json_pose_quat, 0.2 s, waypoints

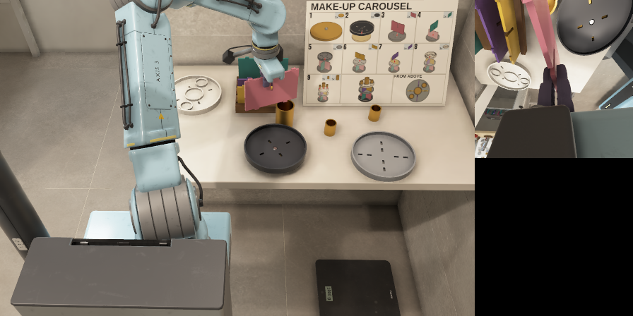R 528 -186 189, 1 -1 -100, -93 -37 0, 4. Camera -460 -169 996, 66 4 -75, 3 -100 -3
{"arm": {"position": [0.528, -0.186, 0.189], "rotation": [0.001, 0.826, -0.563, 0.004], "gripper": 0.004}}

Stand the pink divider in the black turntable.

{"arm": {"position": [0.481, -0.192, 0.170], "rotation": [0.001, 0.848, -0.531, 0.000], "gripper": 0.000}}
